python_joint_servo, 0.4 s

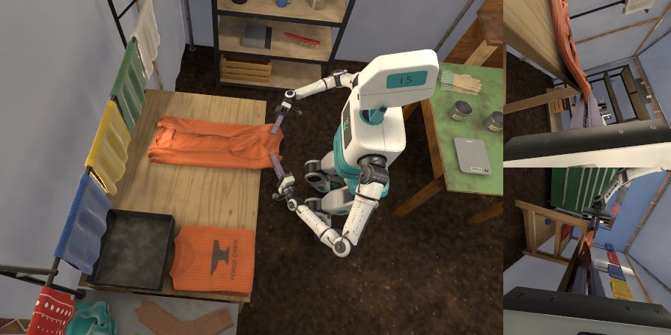R joints 5 48 -28 98 144 -47 -21, 440 -107 832, 31 95 0, -13 5 99, 5. L joints 19 55 -60 109 9 22 -63, 432 50 832, 46 -89 0, -11 -5 99, 5. Torso joints 288. Base. Camera 557 864 2304, -1 -46 -89, -100 -8 6
right.servo_j([0.093, 0.831, -0.493, 1.710, 2.505, -0.826, -0.366])
right.gripper.move(0.005)
left.servo_j([0.337, 0.968, -1.044, 1.903, 0.160, 0.381, -1.098])
left.gripper.move(0.005)
torso.move(0.288)
base.move(0.000, 0.000, 0.000)

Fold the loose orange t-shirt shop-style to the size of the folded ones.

right.servo_j([0.096, 0.839, -0.497, 1.717, 2.505, -0.819, -0.346])
right.gripper.move(0.007)
left.servo_j([0.345, 0.974, -1.050, 1.908, 0.163, 0.375, -1.086])
left.gripper.move(0.007)
